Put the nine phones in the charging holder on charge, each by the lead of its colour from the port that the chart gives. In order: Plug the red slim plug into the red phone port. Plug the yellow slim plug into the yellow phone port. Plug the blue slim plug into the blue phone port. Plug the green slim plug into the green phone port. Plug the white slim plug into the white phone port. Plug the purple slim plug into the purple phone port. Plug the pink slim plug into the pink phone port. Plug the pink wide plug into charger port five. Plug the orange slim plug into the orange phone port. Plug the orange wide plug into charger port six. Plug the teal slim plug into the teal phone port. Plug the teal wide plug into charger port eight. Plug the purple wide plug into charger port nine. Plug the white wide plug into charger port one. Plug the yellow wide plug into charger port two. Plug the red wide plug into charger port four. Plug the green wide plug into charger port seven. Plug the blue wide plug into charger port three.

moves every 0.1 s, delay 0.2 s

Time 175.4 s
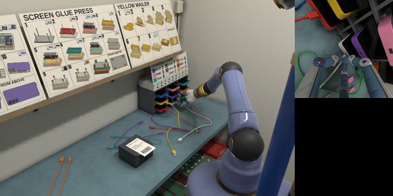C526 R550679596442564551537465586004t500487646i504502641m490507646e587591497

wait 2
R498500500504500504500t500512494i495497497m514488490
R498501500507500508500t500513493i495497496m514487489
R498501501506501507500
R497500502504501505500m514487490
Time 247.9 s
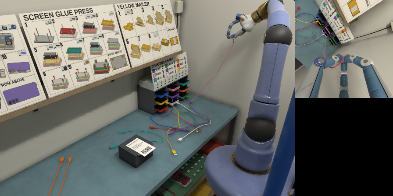C526 R613570583444565551534462586007t500487646i507504642m489507646e619550477

R515503487498500498500t499508496i500501500m508490494
R512502491498500498500i499500500
R508502494t500506498i501500501m505493497
R504501497
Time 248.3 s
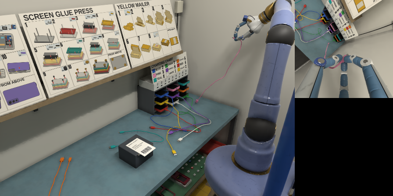C526 R620572576446569548532464587007t500487646i507505643m489507646e620549474

hold
Rt500506497m506493496
hold
hold
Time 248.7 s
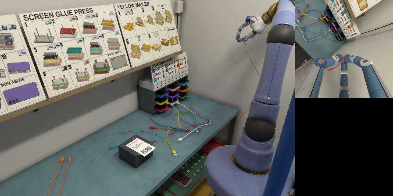C526 R622572575446569548532464588008t500487647i508504644m488508647e620549474

hold
hold
hold
hold
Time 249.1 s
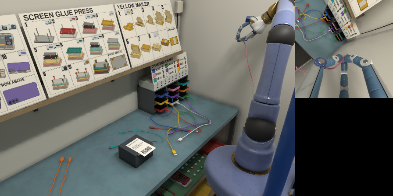C526 R621572575446569548532464588008t500488646i508504644m489508647e620549474

hold
hold
hold
hold
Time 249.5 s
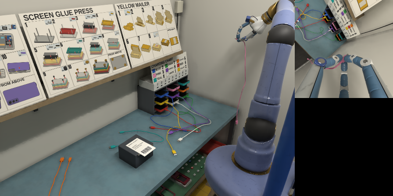C526 R621572575446569548532464588008t500488646i508504644m489508647e620549474

hold
hold
hold
hold
